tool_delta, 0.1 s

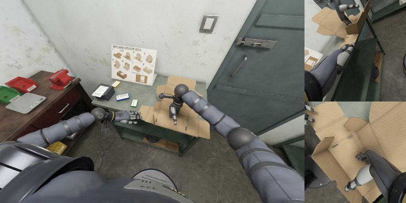R 136 582 335, 3 78 -63, -5 63 78, 96, tips 15 -12 123, 21 103 125, 5 104 125, -12 107 122, -28 104 102. L -165 644 335, 13 99 5, -91 14 -38, 24, tips 55 -104 74, 27 -144 97, 7 -141 113, -18 -146 97, -40 -120 89. Base. Head 15 50. Camera 1473, 0 77 64, 100 0 0

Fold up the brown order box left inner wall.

R500504515502504506500t500500500i500502499m499504500r500500500l501500500 L527535510508499492496t501500500i500500500m500506504r500499499l499497497 B500500500
